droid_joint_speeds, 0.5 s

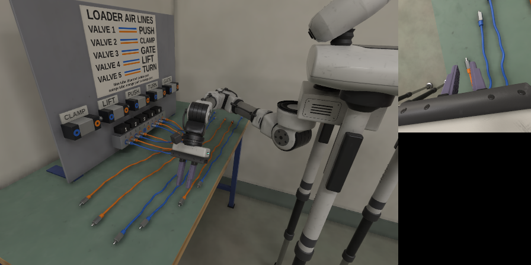R joints 34 95 -75 133 99 -68 11, 519 297 76, -2 50 -87, 100 1 -1, 22. Torso joints 557. Base. Camera 276 750 503, 36 -82 -44, -91 -41 2

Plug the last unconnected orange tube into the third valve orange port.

[0.01, -0.09, -0.25, 0.02, -0.21, 0.12, -0.05, 0.80, 0.000, 0.000, 0.000, 0.000]
